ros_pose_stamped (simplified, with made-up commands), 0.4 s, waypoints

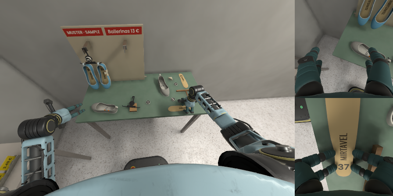R 480 -361 -6, 0 1 -100, 100 -6 0, 32, tips 19 -24 109, 19 24 109, -19 22 108, -19 -23 109. L 431 390 201, 67 22 -71, 31 -95 0, 112, tips 19 66 131, 19 -66 131, -19 -66 131, -19 66 131. Base. Camera 124 -9 687, 58 -7 -81, -12 -99 0
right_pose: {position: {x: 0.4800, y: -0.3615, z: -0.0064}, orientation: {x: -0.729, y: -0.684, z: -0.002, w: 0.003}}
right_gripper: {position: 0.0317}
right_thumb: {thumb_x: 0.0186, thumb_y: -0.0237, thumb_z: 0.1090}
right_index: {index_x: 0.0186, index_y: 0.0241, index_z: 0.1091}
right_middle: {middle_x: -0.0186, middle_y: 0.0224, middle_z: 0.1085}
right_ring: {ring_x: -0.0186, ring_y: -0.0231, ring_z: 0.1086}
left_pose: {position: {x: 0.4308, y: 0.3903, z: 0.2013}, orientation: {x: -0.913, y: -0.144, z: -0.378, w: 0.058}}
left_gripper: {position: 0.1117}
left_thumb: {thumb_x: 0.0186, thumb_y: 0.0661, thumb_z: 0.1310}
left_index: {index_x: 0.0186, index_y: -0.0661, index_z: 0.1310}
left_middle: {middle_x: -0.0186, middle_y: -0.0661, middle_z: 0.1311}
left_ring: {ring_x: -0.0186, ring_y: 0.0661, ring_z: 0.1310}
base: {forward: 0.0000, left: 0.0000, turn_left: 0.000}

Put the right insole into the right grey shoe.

right_pose: {position: {x: 0.4800, y: -0.3647, z: 0.0217}, orientation: {x: -0.710, y: -0.704, z: -0.004, w: -0.007}}
right_gripper: {position: 0.0167}
right_thumb: {thumb_x: 0.0186, thumb_y: -0.0192, thumb_z: 0.1065}
right_index: {index_x: 0.0186, index_y: 0.0166, index_z: 0.1057}
right_middle: {middle_x: -0.0186, middle_y: 0.0159, middle_z: 0.1060}
right_ring: {ring_x: -0.0186, ring_y: -0.0165, ring_z: 0.1058}
left_pose: {position: {x: 0.4314, y: 0.3897, z: 0.2012}, orientation: {x: -0.913, y: -0.144, z: -0.378, w: 0.059}}
left_middle: {middle_x: -0.0186, middle_y: -0.0662, middle_z: 0.1310}
left_ring: {ring_x: -0.0186, ring_y: 0.0662, ring_z: 0.1310}
